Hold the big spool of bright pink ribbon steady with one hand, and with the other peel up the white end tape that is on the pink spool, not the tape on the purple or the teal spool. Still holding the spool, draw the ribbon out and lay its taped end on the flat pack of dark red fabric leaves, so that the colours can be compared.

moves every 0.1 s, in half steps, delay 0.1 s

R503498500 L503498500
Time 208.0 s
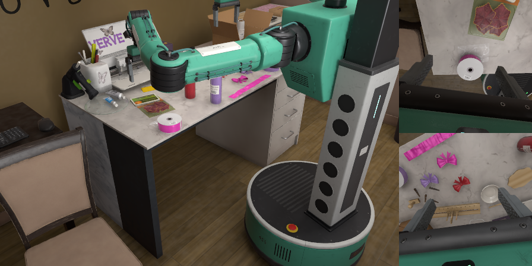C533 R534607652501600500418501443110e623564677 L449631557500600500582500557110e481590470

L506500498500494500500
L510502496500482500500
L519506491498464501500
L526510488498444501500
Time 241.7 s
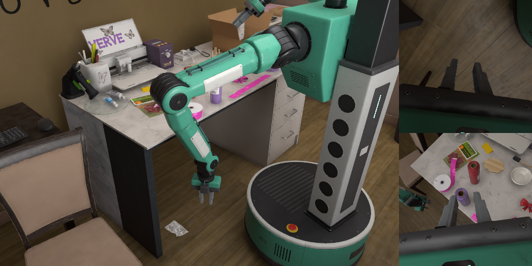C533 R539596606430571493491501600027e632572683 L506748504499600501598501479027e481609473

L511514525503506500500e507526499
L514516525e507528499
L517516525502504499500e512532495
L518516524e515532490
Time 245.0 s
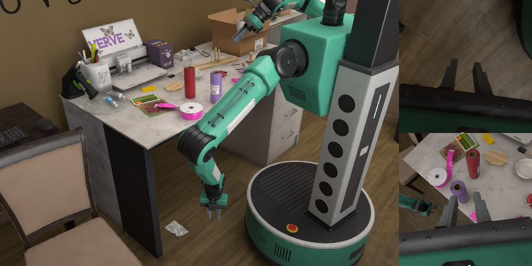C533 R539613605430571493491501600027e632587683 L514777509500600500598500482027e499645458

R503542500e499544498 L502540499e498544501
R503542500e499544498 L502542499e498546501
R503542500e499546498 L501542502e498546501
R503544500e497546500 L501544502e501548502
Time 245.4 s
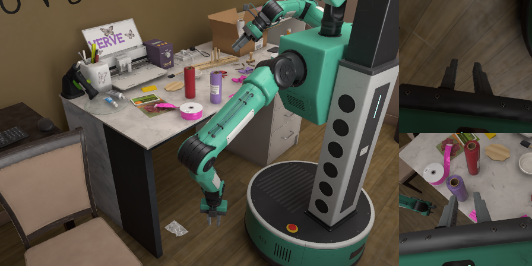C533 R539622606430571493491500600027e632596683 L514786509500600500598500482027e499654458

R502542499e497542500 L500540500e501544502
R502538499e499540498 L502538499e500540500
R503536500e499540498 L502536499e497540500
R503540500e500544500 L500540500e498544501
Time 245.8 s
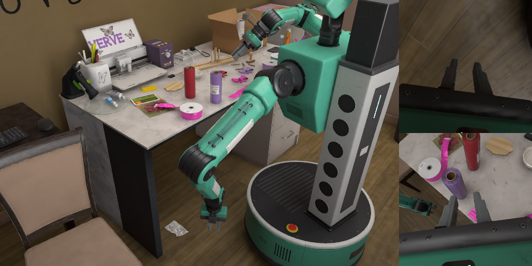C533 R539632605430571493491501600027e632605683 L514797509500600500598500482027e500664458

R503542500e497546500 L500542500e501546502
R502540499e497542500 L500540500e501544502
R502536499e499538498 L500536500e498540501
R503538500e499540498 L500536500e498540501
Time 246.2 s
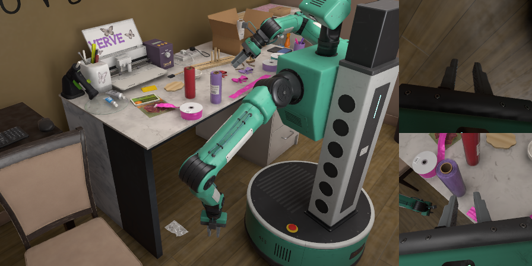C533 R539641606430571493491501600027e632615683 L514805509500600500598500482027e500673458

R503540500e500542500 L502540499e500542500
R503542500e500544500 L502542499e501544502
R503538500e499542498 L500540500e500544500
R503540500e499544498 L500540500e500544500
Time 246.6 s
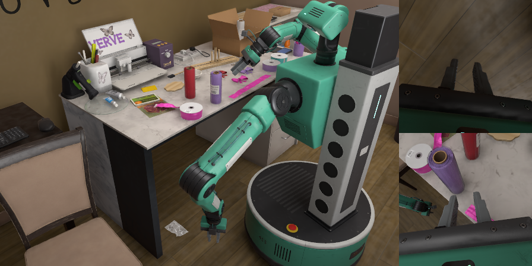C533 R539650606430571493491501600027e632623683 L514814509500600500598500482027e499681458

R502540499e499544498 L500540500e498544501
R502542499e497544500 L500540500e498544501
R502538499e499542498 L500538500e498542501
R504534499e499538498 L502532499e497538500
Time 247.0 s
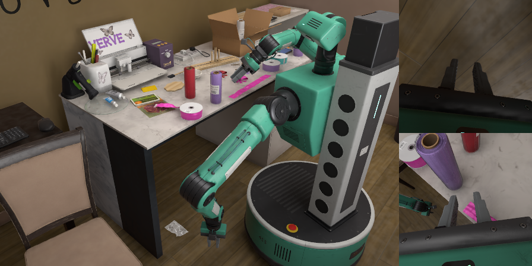C533 R539658606430571493491500600027e632632683 L514822509500600500598500482027e499690458

R503524500e499530498 L500524500e497528500
R503514500e499520498 L500514500e497518500
hold
hold
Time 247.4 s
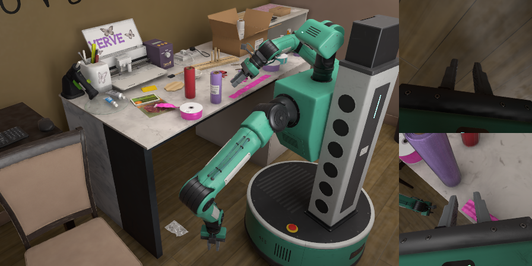C533 R539664606430571493491500600027e632639683 L514828509500600500598500482027e499696458

hold
hold
L495500510
L489502520498502501500
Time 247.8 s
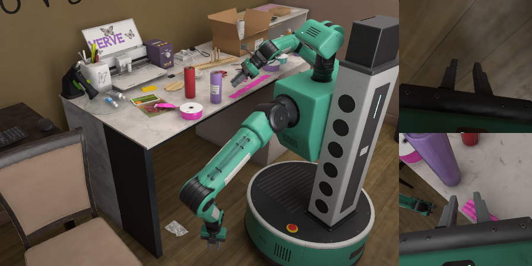C533 R539664606430571493491500600027e632639683 L514828509500600500598500482027e499696458

L478502535498504501500
L469502550500506500500
L457504569500508500500
L449506584500510500500
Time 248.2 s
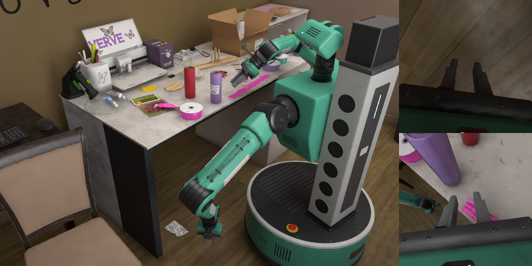C533 R539664606430571493491501600027e632639683 L509829518500600500598500479027e498699461

L442506592501512502500
L441506594501512502500
L441506591498514501500
L440506586498516501500
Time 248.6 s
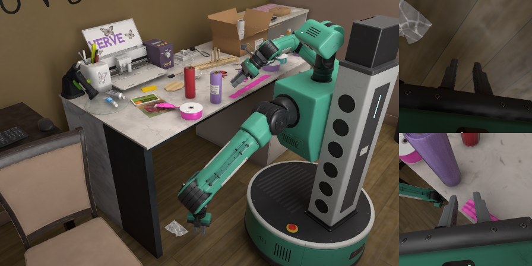C533 R539664606430571493491501600027e632639683 L498830534500600500596500472027e496708470

L438506575501518502500
L434508565501522502500
L434510555500526500500
L433510548500530500500
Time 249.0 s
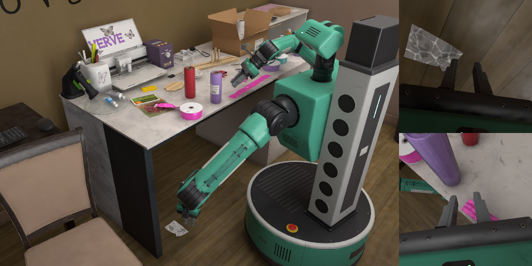C533 R539664606430571493491500600027e632639683 L483832552500600500590500456027e494715481

L433510539501530502500
L438510535500530503500
L445508532498526501500
L456504525500522500500
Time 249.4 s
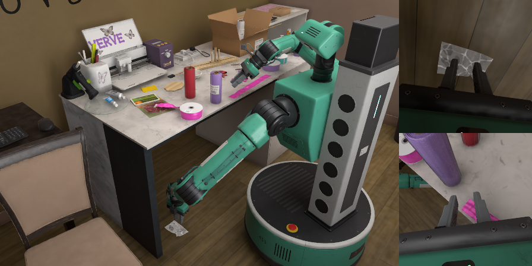C533 R539664606430571493491500600027e632639683 L471835560500600500580500440027e493719492

L470502518500514500500
L479502510501508502500
L490500506501504502500
hold
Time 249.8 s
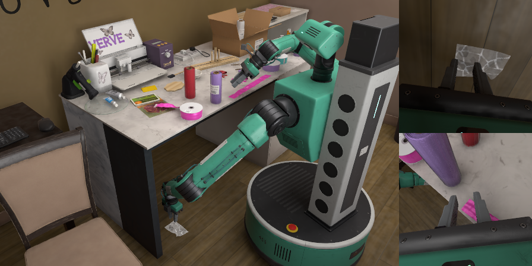C533 R539664606430571493491501600027e632639683 L463836564500600500572500431027e492721498

hold
L502498499
hold
L500502497
L500506494
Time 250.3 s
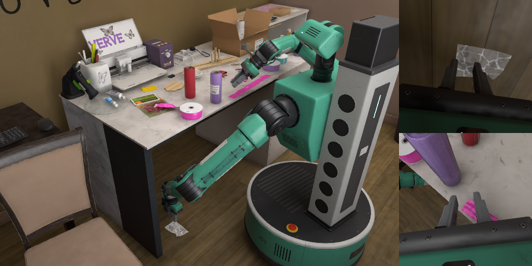C533 R539664606430571493491501600027e632639683 L464836564500600500572500431027e492721498

L499508493
L499508493
L498508494500502500500
L499506496
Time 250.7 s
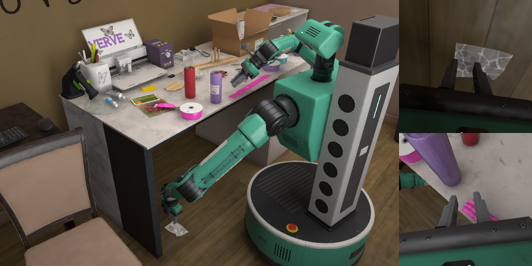C533 R539664606430571493491501600027e632639683 L463838563500600500572500431027e493722498

L498506494
L499508493
L499508493
L500506494
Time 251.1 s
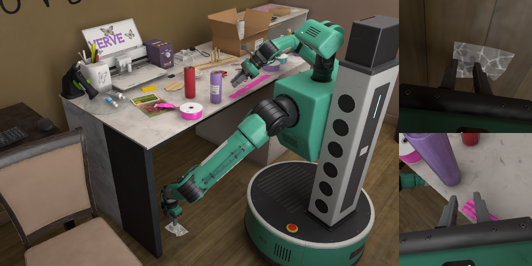C533 R539664606430571493491501600027e632639683 L463840561500600500572500430027e493723499

L499506496
L499508496
L500510497
L500508500
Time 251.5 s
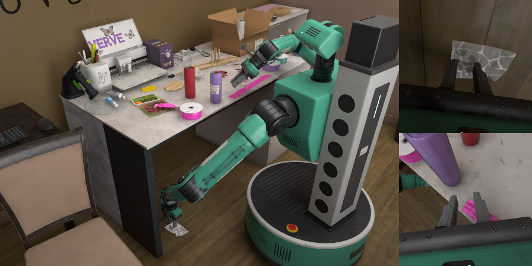C533 R539664606430571493491501600027e632639683 L463842560500600500572500430027e494724499

L500508500
L500508500
L500508500
L500506500
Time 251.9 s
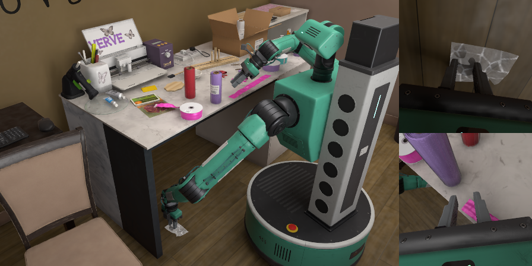C533 R539664606430571493491501600027e632639683 L463845560500600500571500430027e495725500

L500506500
L500508500
L500508500
L500498500
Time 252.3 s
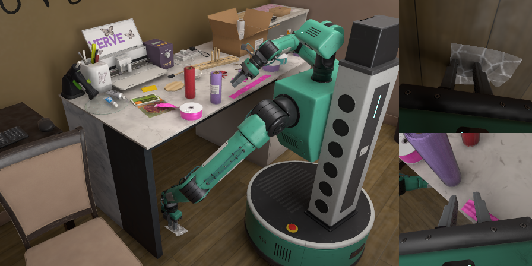C533 R539664606430571493491501600027e632639683 L463846560500600500572500430027e495726502

hold
hold
hold
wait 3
L500500500500500500497
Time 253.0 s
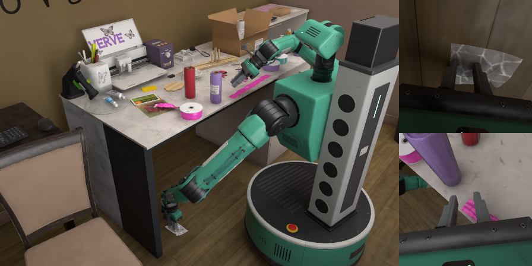C533 R539664606430571493491501600027e632639683 L463846560500600500572500430027e495726502

hold
L502500499498500501497
hold
L502500499500500500497
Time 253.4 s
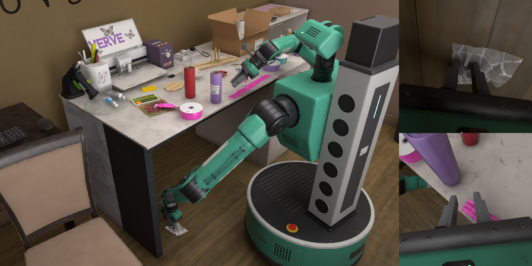C533 R539664606430571493491501600027e632639683 L463846560499600500571500430021e495726502

hold
L502500499500500500497
hold
L502500499500500500497
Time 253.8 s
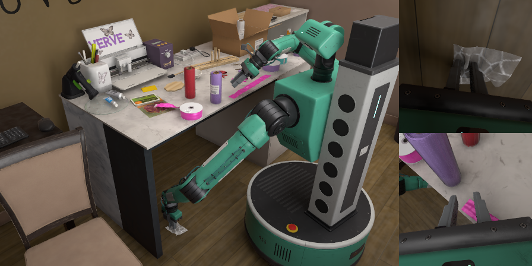C533 R539664606430571493491501600027e632639683 L463846560500600500571500430016e495726502

hold
L500500500500500500497
hold
L500500500500500500497
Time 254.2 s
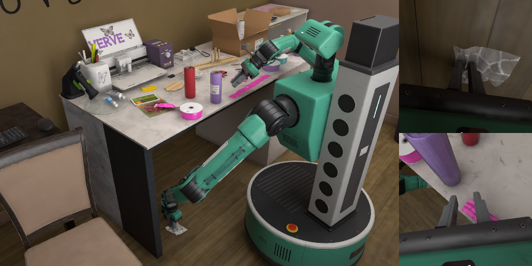C533 R539664606430571493491501600027e632639683 L463846560500600500571500430010e496726502

hold
L502500499500500500497
hold
hold
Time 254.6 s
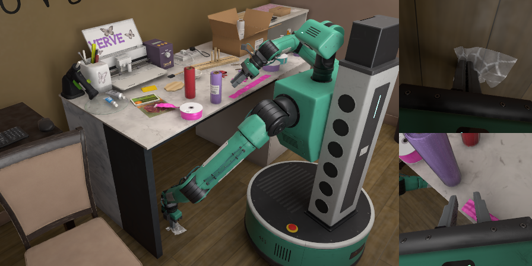C533 R539664606430571493491501600027e632639683 L463846560500600500571500430001e495726502

L502492499
L502482499
L502466499498500501506
L504452499
L509436495
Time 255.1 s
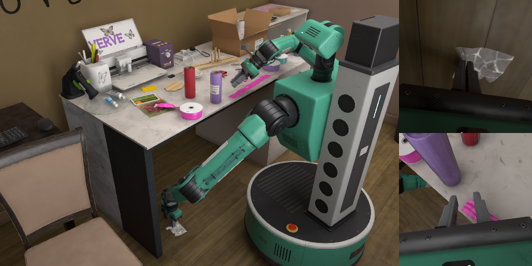C533 R539664606430571493491501600027e632639683 L463843560500600500571500430001e494724499

L513426494
L516422491
L519424491
L518436493
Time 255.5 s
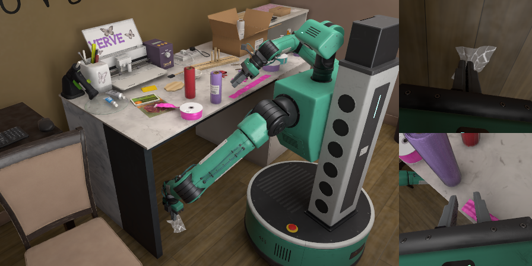C533 R539664606430571493491501600027e632639683 L465829559499600499571500430001e490715491

L515452495
L509474498
hold
hold
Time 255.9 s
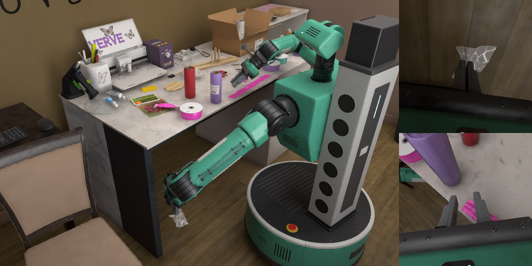C533 R539664606430571493491501600027e632639683 L468819558499600499571500430001e488709485

hold
hold
hold
L497498500
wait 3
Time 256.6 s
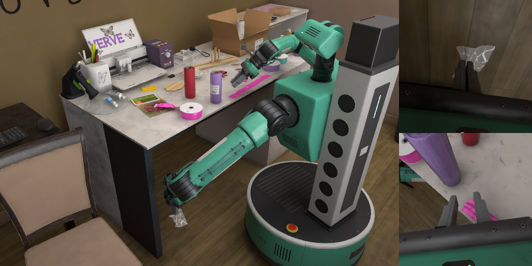C533 R539664606430571493491501600027e632639683 L468819558500600499571500430001e488709485

L509498498500498500500
L522498494500496500500
L537498491500492500500
L553496488502490499500
L571494481502486499500
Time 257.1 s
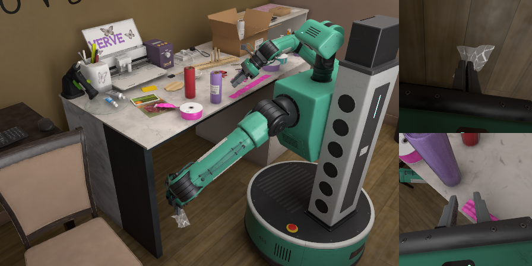C533 R539664606430571493491501600027e632639683 L472819557500600499574500432001e488708484

L581492472500484500500
L582486460500482500500
L573478447500482500500
L560470432500480500500
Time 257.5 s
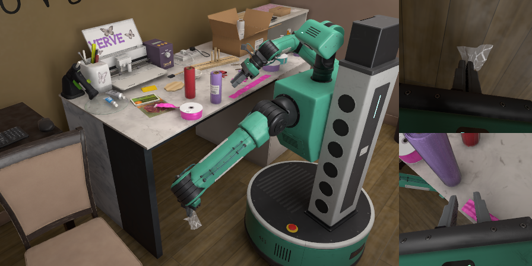C533 R539664606430571493491501600027e632639683 L488817551500600500581500441001e490706477

L550462420502480499500
L542456411500480497500
L538454403499480498500
L534454402499480498500
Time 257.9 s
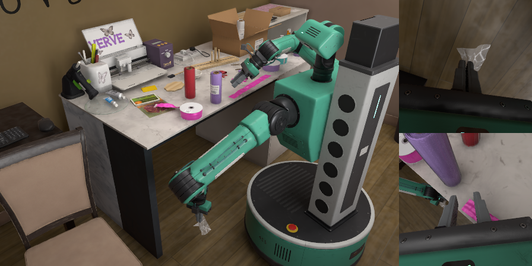C533 R539664606430571493491501600027e632639683 L499810535500600501588500453001e489692467

L532456406500480500500
L527460421500482500500
L522468436500486500500
L515478456499490498500
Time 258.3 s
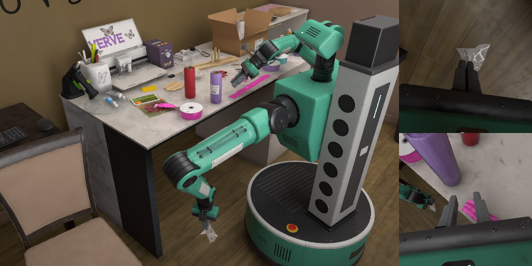C533 R539664606430571493491501600027e632639683 L506801516500600501594500466001e486672464

L510486472
L507492486500498500500
hold
hold
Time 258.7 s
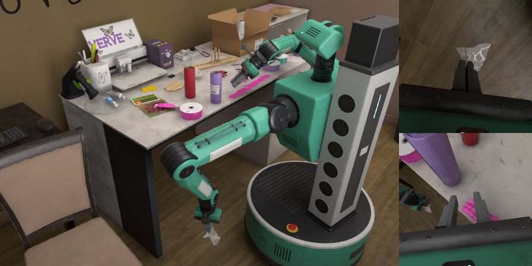C533 R539664606430571493491501600027e632639683 L508798509501600500596499471001e484665465

hold
hold
L498498501
L496496501
L493492501500502500500
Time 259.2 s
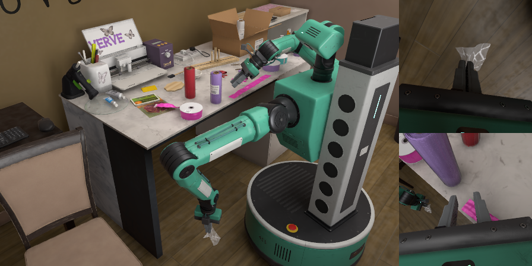C533 R539664606430571493491501600027e632639683 L508798509501600500596500471001e484665465

L492488499
L490486501500502500500
L489486502500504500500
L484482500
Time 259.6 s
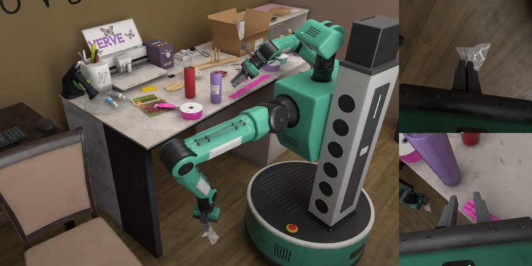C533 R539664606430571493491501600027e632639683 L506796510501600500595499469001e484662465

Re500500500 L482478500500502500500e500476500
Re500500500 L480476499500504500500e502476496
L477474498e503470495
L478472493e505466493
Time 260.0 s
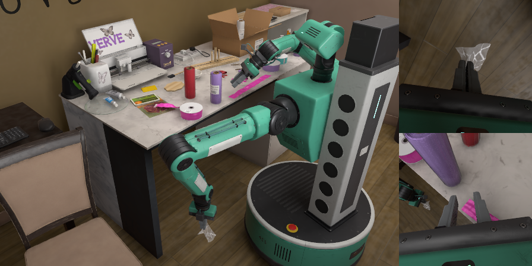C533 R539664606430571493491501600027e632639683 L502792510501600500594499467001e483658466

L481470490e508470493
L481468490e511468488
L481468487e512466487
L483470486e517472483
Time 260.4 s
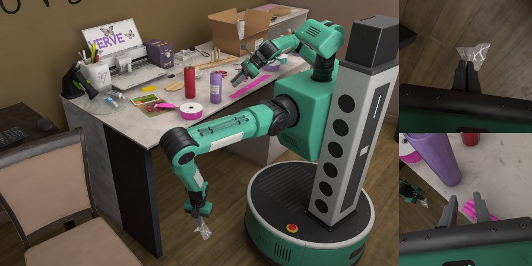C533 R539664606430571493491500600027e632639683 L497786508501600500594499467001e485650464

L484468485500498503500e522472476
L488468486500496503500e523474475
L494470484500496500500e526478472
L498474483500494500500e528482471
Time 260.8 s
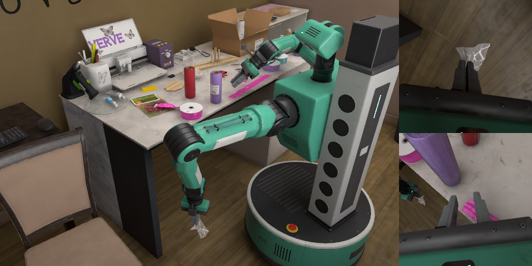C533 R539664606430571493491501600027e632639683 L494779505500600500595500468001e489644459

L501476486500494500500e528488471
L507480486500494500500e529494469
L509484489500492500500e529502469
L513488491500492500500e528504471
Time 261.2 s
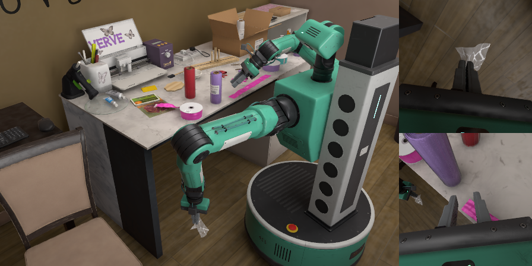C533 R539664606430571493491501600027e632639683 L495775501500600500596500472001e496641453

L516490494500494500500e526506472
L517490496500494500500e527512474
L518492500500494500500e526516475
L518496503500494500500e520518480
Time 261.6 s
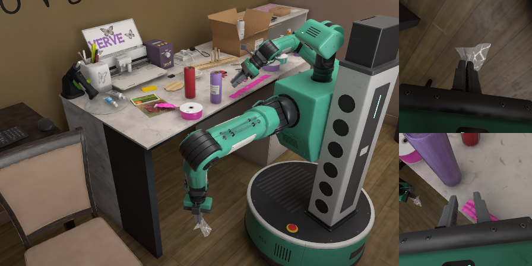C533 R539664606430571493491501600027e632639683 L498773500500600500597500477001e502642447

L518498503500494500500e518518481
L515498503e517516483
L517498504500498500500e514514485
L515498505500498500500e509512489
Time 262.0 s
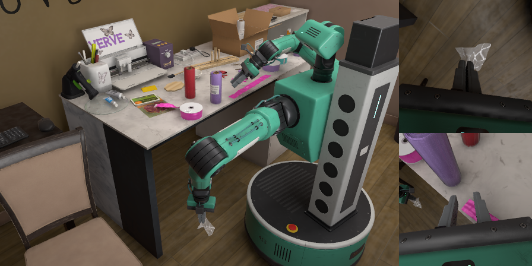C533 R539664606430571493491501600027e632639683 L501773501500600500598500480001e506646442

L512498505500496500500e508514493
L508498503e508512493
hold
L503498500
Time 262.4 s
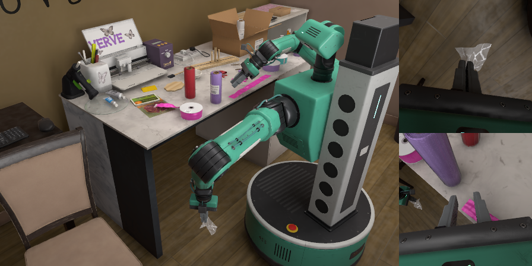C533 R539664606430571493491501600027e632639683 L504773502500600500598500482001e508648440

L503498500
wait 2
L498488501
L496476501
L493456501
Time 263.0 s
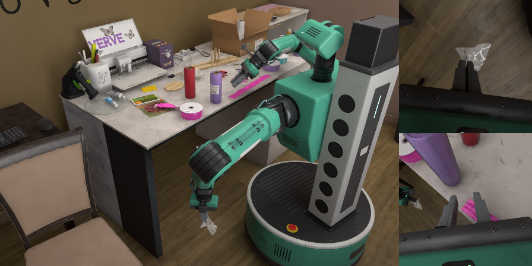C533 R539664606430571493491501600027e632639683 L504772502500600500598500482001e509648440

L490436504e541474477
L485414505e554466474
L481400506e560456472
L480390507e561456476
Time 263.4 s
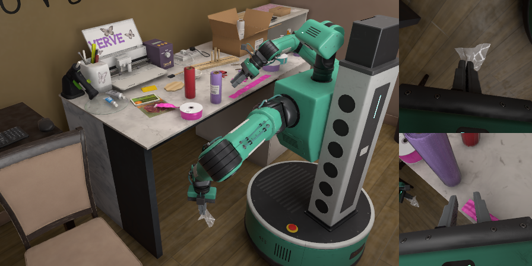C533 R539664606430571493491501600027e632639683 L502762502500600500598500482001e517642436

L480386507e563462478
L478384506e559468483
L478384506e554474485
L481386506500496500500e548482485
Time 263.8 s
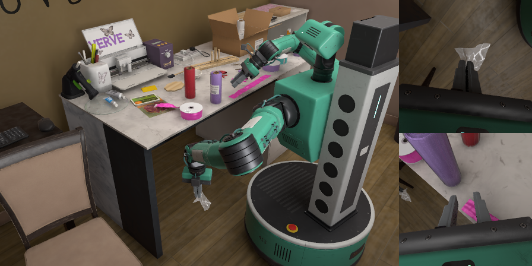C533 R539664606430571493491501600027e632639683 L497736504500600500598500482001e531634431

L483384504501494502500e545488488
L487384503500490500500e536486493
L490384501500486500500e531484497
L493384501500482500500e524488497
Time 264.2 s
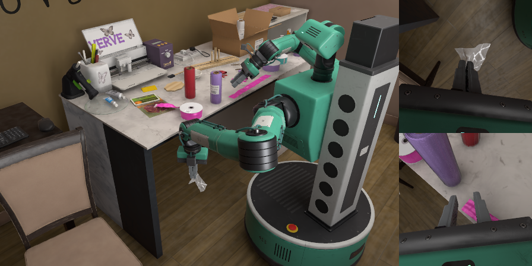C533 R539664606430571493491500600027e632639683 L494715504500600500599500485001e541630429

L493382501500478500500e518484500
L494382500500476500500e506504498
L494382500500476500500e493518495
L494382500500478500500e489500502
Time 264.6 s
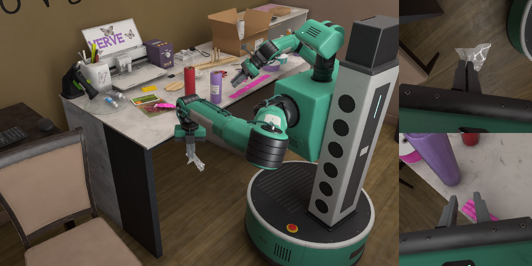C533 R539664606430571493491501600027e632639683 L492687505500600500600500501001e545628428

L494382500500478500500e491474511
L491390505498476501500
L487400509500476503500
L477422520498476507500
